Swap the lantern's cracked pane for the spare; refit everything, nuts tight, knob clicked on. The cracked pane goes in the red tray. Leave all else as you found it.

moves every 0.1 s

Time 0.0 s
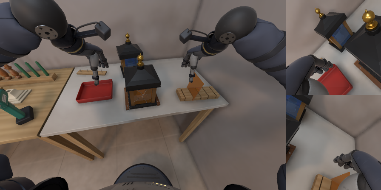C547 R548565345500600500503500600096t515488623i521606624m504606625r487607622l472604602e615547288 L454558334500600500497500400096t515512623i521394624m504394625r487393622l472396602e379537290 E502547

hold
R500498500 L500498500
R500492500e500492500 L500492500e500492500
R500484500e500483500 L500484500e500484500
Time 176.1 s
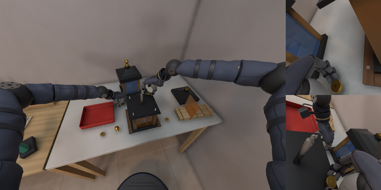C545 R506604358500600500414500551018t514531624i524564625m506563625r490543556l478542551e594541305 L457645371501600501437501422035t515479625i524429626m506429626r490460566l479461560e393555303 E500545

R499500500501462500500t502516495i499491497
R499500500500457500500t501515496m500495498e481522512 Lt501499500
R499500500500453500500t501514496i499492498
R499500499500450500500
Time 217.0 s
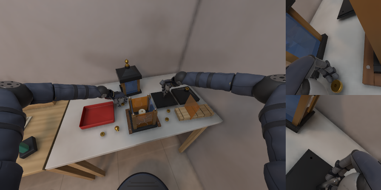C545 R538626384500600501474499596003t515536624i524555626m506553625r490543556l478542551e597550305 L457644371501600501437501422034t515478625i524429626m506429626r490460566l479461560e393555303 E500545

R500509499501499500500
R500510499501499500500t501507498i499495498m500497498 Lt500499500
R499506500t500503499i500498499m500499499 Lt500499499
Rt500499500i500501500m500501500
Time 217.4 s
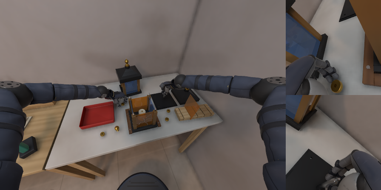C545 R538630384500600502473498596004t515535624i524555626m506553625r490543556l478542551e597552305 L457644371501600501437501422033t515478624i524429626m506429626r490460566l479461560e393555303 E500545

Rt500498500i500502500m500502500 Lt501499499
Rt500497500i499503500m500503500
Rt500496500i500504500m500505500
Rt500491500i500511500m500514500r500500503l500499501
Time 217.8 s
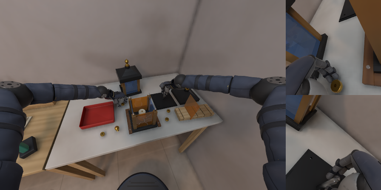C545 R538630384500600502473498596010t514532624i523558626m506557625r490543556l478542551e597552305 L457645371501600501437501422033t515477624i524429626m506429626r490460566l479461560e393555303 E500545

Rt500494500i500509500m500511500r500497506l501498505 Lt500501501
Rr500499504l500498504
Rr500498505l501498506
Rr500499505
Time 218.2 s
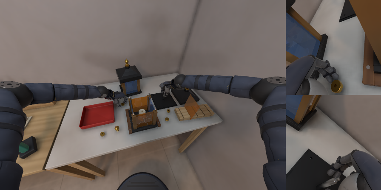C545 R538630384500600502473498596026t514526624i523567626m506568625r490541562l479539557e597552305 L457644371501600501437502422033t515477624i524429626m506429626r490460566l479461560e393555303 E500545

Rl501500504 Lt499501500
Rl500500502
hold
hold
L500486500t499502501
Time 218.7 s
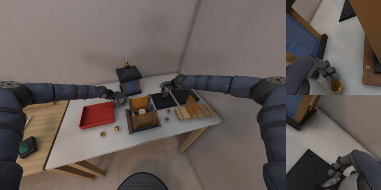C545 R538630384500600502473498596026t514526624i523567626m506568625r490540566l479539559e597552305 L457644371501600501437501422033t515477624i524429626m506429626r490460566l479461560e393555303 E500545

L500471499t499501500i500502500m500501500
L503461497500496500500t501491498i499506498m500505498r500500499l500500499
L506460493500491500500t502479494i498511497m500510496r500500497l500500497
L511457489500485500500t501494499i499503499m500502499r499500500l501500500
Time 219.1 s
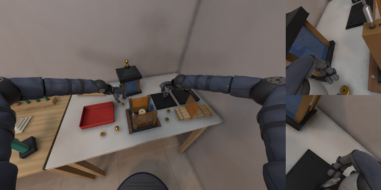C545 R538630384500600502473498596026t514526624i523567626m506568625r490540566l479539559e597552305 L458633370501600501440501420025t515473624i524433625m506432624r490460566l478461559e391547300 E500545

L514454486499481500500t501491498i500504499m500504499r500499498l501500499
L515452485499479500500t499511503i501494502m500495503r500500502l500500502e501474496
L515452484499478500500e507472499
L517454483500478501500e511472501
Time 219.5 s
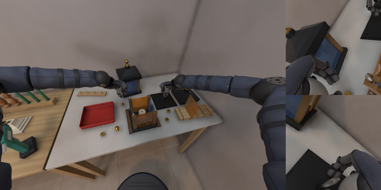C545 R538630384500600502473498596026t514526624i523567626m506568625r490540566l479539559e597552305 L464611363501600501469501405023t515471624i524433625m506433625r490460566l479461559e391537298 E500545

L518459481499479501500m500499500e515474503
L521465479499480500500e520475505
L524472475499480500500e525475507
L528482470499481500500
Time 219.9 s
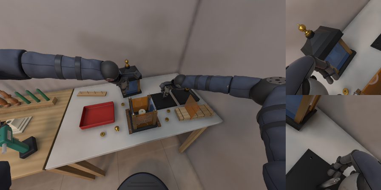C545 R538630384500600502473498596026t514526624i523567626m506568625r490540566l479539559e597552305 L472595354501600501499501400028t515475624i524432625m506432625r490460566l478461560e398526300 E500545

L532490466499483501500
L535500464498486501500
L536505463499489500500
L535510463499492500500e543494513
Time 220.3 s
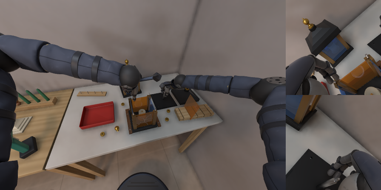C545 R538630384500600502473498596026t514526624i523567626m506568625r490540566l479539559e597552305 L486594339500600501520501402028t515475624i524432625m506432625r490460566l478461560e414521306 E500545

L533512464499495500500e543496511
L528512469e537500508
L522511476
L512507487
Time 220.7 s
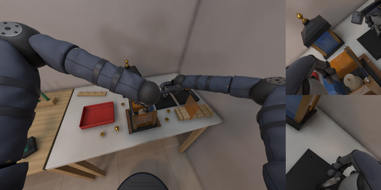C545 R538630384500600502473498596026t514526624i523567626m506568625r490540566l479539559e596552305 L498599326500600500525500403028t515475624i524432625m506432625r490460566l478461560e430521310 E500545

hold
hold
hold
L500509500
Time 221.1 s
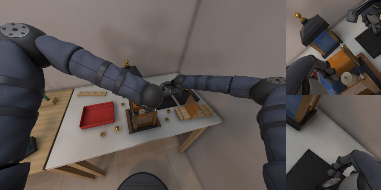C545 R538630384500600502473498596026t514526624i523567626m506568625r490540566l479539559e597552305 L500599325500600500524500403028t515475624i524432625m506432625r490460566l478461560e431521310 E500545

L500518500
L500523500
R500500500 L500522500
L500521499
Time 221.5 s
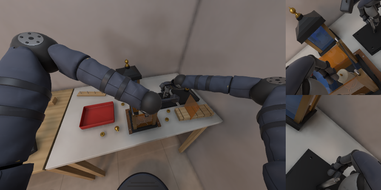C545 R538630384500600502473498596026t514526624i523567626m506568625r490540566l479539559e597552305 L499607325500600500524500403028t515475624i524432625m506432625r490460566l478461560e433527312 E500545

L500519499
L500512500e505505502
L500504500
hold
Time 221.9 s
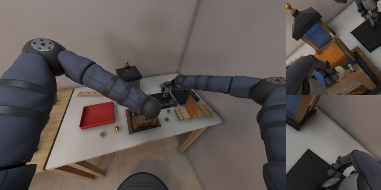C545 R538630384500600502473498596026t514526624i523567626m506568625r490540566l479539559e597552305 L500613325500600500524500403028t515475624i524432625m506432625r490460566l478461560e434529313 E500545

Lt500496500i500505500m500504500
Lt500495500m500505500
Lt500495500i500506500m500505500
L500500500t500496500i500506500m500505500
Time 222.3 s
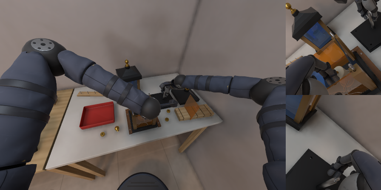C545 R538630384500600502473498596026t514526624i523567626m506568625r490540566l479539559e597552305 L500613325500600500524500403019t515470624i524437626m506436625r490460566l478461560e434529313 E500545

Lt500496500i500506500m500505500
Li500506500m500505500
Lt500496500i500506500m500505500
Lt500496500i500506500m500505500
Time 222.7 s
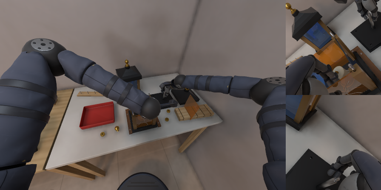C545 R538630384500600502473498596026t514526624i523567626m506568625r490540566l479539559e597552305 L500613325500600500524500403008t515466624i524444626m506442625r490460566l478461560e434529313 E500545

Lt500496500i500506500m500505500
Lt500496500m500505500
Lt500496500i500502499m500504500
Lt500499500i499504499m500501500
